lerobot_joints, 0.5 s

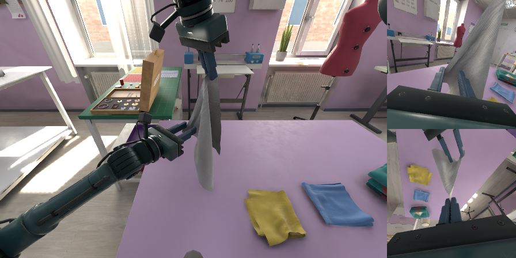R joints 133 0 -113 61 -64 101 -74, 517 -44 1222, 22 -30 -93, 82 58 1, 2. L joints 36 35 -49 118 14 -29 -145, 525 17 1050, 74 -67 -5, -67 -74 -2, 32. Torso joints 394. Base. Head 0 35. Camera 117 0 1339, 81 0 -58, 0 -100 0
{"right_j1.pos": 132.8, "right_j2.pos": 0.4, "right_j3.pos": -112.7, "right_j4.pos": 60.9, "right_j5.pos": -64.4, "right_j6.pos": 101.0, "right_j7.pos": -74.5, "right_grip.pos": 2, "left_j1.pos": 36.4, "left_j2.pos": 35.4, "left_j3.pos": -48.6, "left_j4.pos": 118.4, "left_j5.pos": 14.3, "left_j6.pos": -29.2, "left_j7.pos": -144.7, "left_grip.pos": 29, "t1.pos": 394.1, "forward.pos": 0.0, "left.pos": 0.0, "turn_left.pos": 0.0, "pan.pos": -0.1, "tilt.pos": 35.5}

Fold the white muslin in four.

{"right_j1.pos": 132.8, "right_j2.pos": 0.4, "right_j3.pos": -112.8, "right_j4.pos": 60.9, "right_j5.pos": -64.4, "right_j6.pos": 101.0, "right_j7.pos": -74.4, "right_grip.pos": 0, "left_j1.pos": 30.9, "left_j2.pos": 28.7, "left_j3.pos": -44.3, "left_j4.pos": 121.2, "left_j5.pos": 2.0, "left_j6.pos": -40.0, "left_j7.pos": -141.7, "left_grip.pos": 29, "t1.pos": 394.1, "forward.pos": 0.0, "left.pos": -0.1, "turn_left.pos": 0.0, "pan.pos": -0.1, "tilt.pos": 35.5}
